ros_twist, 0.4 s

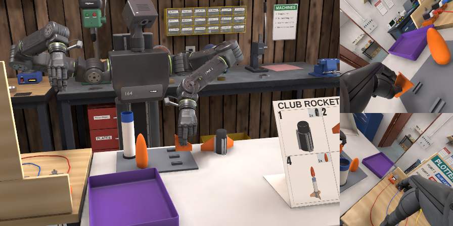R 439 -316 287, 0 0 -100, 100 0 0, 81, tips 13 -10 103, 18 89 104, 3 90 105, -11 90 102, -24 88 86. L 604 69 86, 9 -3 -100, -95 30 -9, 0, tips 12 -35 104, 20 -44 105, 5 -45 105, -8 -34 50, -18 -33 46. Base. Camera 1682 -209 533, -94 20 -29, 22 97 -3

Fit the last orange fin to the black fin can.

right_twist: {linear: {x: 0.000, y: 0.000, z: 0.000}, angular: {x: 0.00, y: 0.00, z: 0.00}}
right_gripper: {position: 0.081}
right_thumb: {thumb_x: 0.000, thumb_y: 0.000, thumb_z: 0.000}
right_index: {index_x: 0.000, index_y: 0.000, index_z: 0.000}
right_middle: {middle_x: 0.000, middle_y: 0.000, middle_z: 0.000}
right_ring: {ring_x: 0.000, ring_y: 0.000, ring_z: 0.000}
right_little: {little_x: 0.000, little_y: 0.000, little_z: 0.000}
left_twist: {linear: {x: -0.009, y: 0.093, z: 0.030}, angular: {x: -0.01, y: 0.00, z: -0.68}}
left_gripper: {position: 0.000}
left_thumb: {thumb_x: 0.000, thumb_y: 0.000, thumb_z: 0.000}
left_index: {index_x: 0.000, index_y: 0.000, index_z: 0.000}
left_middle: {middle_x: 0.000, middle_y: 0.000, middle_z: 0.000}
left_ring: {ring_x: 0.000, ring_y: -0.002, ring_z: -0.009}
left_little: {little_x: -0.002, little_y: -0.005, little_z: -0.008}
cmd_vel: {linear: {x: 0.000, y: 0.000}, angular: {z: 0.000}}
